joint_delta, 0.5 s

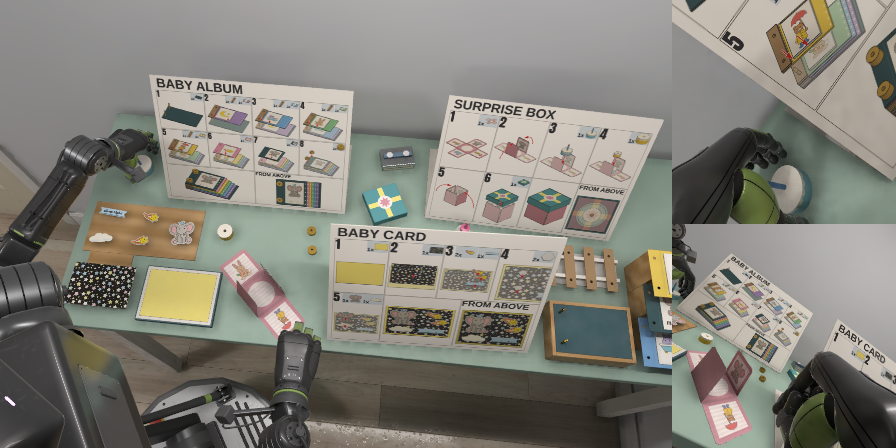R joints 49 37 -87 124 2 -36 60, 364 65 113, 23 45 -86, 52 69 50, 0, tips 21 44 80, 18 45 123, 6 44 75, -10 40 66, -22 38 59. L joints -31 32 49 103 34 -64 6, 237 633 21, -7 9 -99, -79 -61 0, 74, tips 15 -3 125, 21 -91 126, 4 -91 125, -12 -92 122, -28 -94 107. Torso joints 457. Base. Camera 328 -180 1147, 20 37 -91, 88 -47 0

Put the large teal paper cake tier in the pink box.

Rt500501500i500502500m500500501r500500500l500500500 L501498498498498504499473t502481500i500512500m500508500r500488498l499491496 B500500500
